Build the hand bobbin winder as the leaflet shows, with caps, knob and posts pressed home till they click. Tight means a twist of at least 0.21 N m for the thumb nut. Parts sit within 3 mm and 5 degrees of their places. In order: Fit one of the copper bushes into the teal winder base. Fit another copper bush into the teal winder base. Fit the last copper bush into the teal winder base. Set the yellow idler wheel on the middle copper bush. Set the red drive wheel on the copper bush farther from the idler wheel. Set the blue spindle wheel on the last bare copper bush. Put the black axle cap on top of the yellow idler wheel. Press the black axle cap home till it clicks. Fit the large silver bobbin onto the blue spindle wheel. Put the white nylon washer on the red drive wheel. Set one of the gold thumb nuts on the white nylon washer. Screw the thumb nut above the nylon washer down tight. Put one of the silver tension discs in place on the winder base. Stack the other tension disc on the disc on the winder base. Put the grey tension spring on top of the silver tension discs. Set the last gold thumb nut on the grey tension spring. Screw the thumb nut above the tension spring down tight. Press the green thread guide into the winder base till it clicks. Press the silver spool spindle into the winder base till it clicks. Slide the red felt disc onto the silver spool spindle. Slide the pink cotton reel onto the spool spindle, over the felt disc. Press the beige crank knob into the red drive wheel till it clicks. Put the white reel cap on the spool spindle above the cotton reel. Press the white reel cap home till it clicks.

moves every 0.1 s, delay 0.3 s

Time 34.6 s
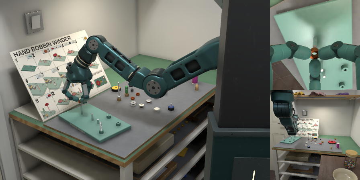C524 R444648552496600500600504500013t500484636i512507636m488507636e518620528

R500504500
R500504500
R500504500
R500504499
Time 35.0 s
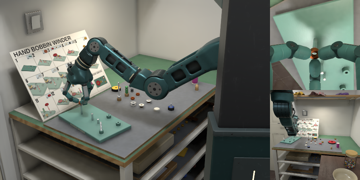C524 R444649552496600500600504500013t500484636i512507636m488507636e519621528

hold
hold
hold
R501509501
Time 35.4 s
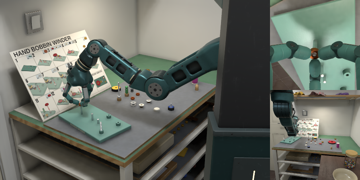C524 R444651551496600500600504500013t500484636i512507636m488507636e519622528

R501518501
R501522500
R500520499i497498497m503498498
R500514499
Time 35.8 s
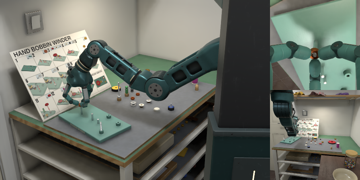C524 R444654552496600500600504500013t500484636i512507636m488507635e520623527

R500507500
Rt500503499i496498498
hold
hold
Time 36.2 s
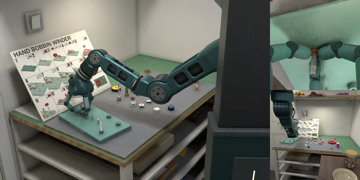C524 R444661552496600500600504500013t500484636i513507635m488507635e522625527

Rt500501500i498499499m502499499
Rt500500499i500500499m501500500
Rt500499500i501500500m499500500
Rt500498500i502501500m498501500
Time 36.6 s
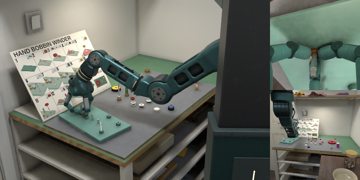C524 R444661552496600500600504500013t500484636i513507636m488507636e522625527

Rt500497500i502501500m497502500
Rt500496500i503502500m497502500
Rt500495500i504503500m495503500
Rm495503501
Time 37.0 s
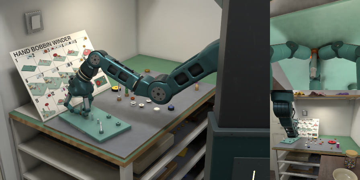C524 R444661552496600500600504500015t500483636i514508636m487507636e522625527

Ri503502501
hold
hold
hold
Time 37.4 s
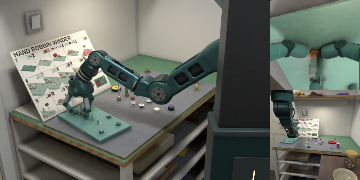C524 R444661552496600500600504500025t500478636i518510636m482510636e522625527

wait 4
R500493500
R500482500
R500473500
R501468500
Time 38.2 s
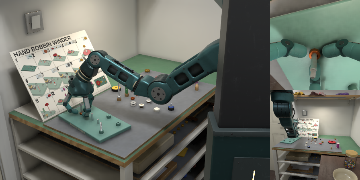C524 R444660552496600500600504500027t500478636i519511636m481511636e522625527

R505467506500501500500
R512469518500503500500
R519476529499506499500
R526488537499507499500
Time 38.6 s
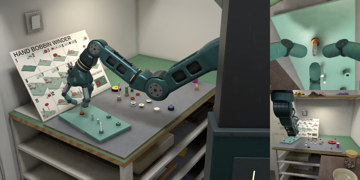C524 R445647552496600500600504499027t500478636i519511636m481511636e519621529

R530496540500507499500
R532498539500508499500
R534497537500508499500
R535498535500508499500
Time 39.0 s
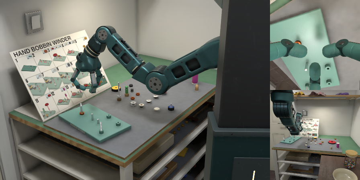C524 R455641567496600500599504490027t500478636i519511636m481511636e522620537

R537499534500507499500
R538498533500507499500
R539498531500508499500
R540500529500508498500
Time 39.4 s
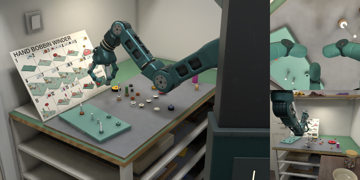C524 R471640583497600500598503478027t500478636i519511636m481511636e530622545

R540506527500507498500
R540514524500507499500
R535525519500506499500
R526536514500505499500
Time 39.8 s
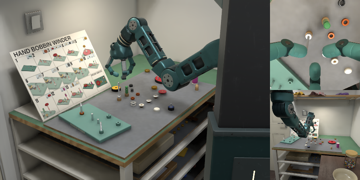C524 R488640596499600500595501467027t500478636i519511636m481511636e538624551

R516539508
R508536503500501500500
R503526501500501500500
R501512500
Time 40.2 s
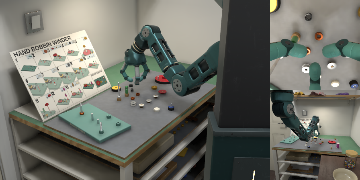C524 R500654602500600500592500461027t500478636i519511636m481511636e548631549

R500502500
hold
hold
R499507500
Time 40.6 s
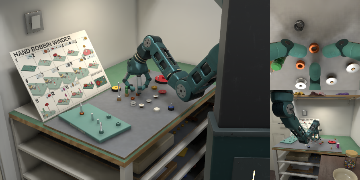C524 R501661603500600500592500460027t500478636i519511636m481511636e550633547

R499514501
R499514500
R500508500
R500503500
hold
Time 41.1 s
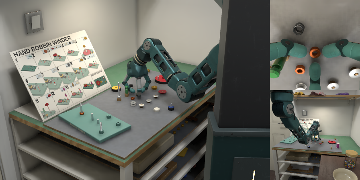C524 R500665603500600500592500460027t500478636i519511636m481511636e550634546

hold
Rt500505500i496498500m504498500
hold
Rt500505500i496498500m504498500
Rt500504500i496498500m504498500
